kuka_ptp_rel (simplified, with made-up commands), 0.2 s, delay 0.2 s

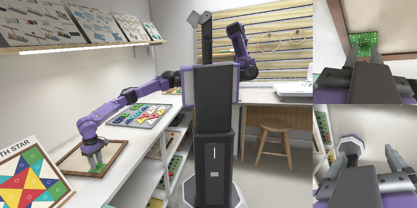R joints 162 -13 -27 98 45 -86 -4, 474 -345 323, 0 0 -100, 0 -100 0, 94. L joints 115 118 -116 47 132 -102 -65, -391 613 41, 0 0 -100, 92 -39 0, 32. Torso joints 709. Base. Camera -1068 179 564, 94 14 -32, 11 -99 -11

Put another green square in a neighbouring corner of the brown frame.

R: PTP_REL {A1 0.07, A2 0.01, A3 -0.03, A4 0.08, A5 -0.02, A6 0.03, A7 -0.06}
L: PTP_REL {A1 4.59, A2 -11.25, A3 0.87, A4 13.30, A5 -7.38, A6 4.55, A7 -5.06}
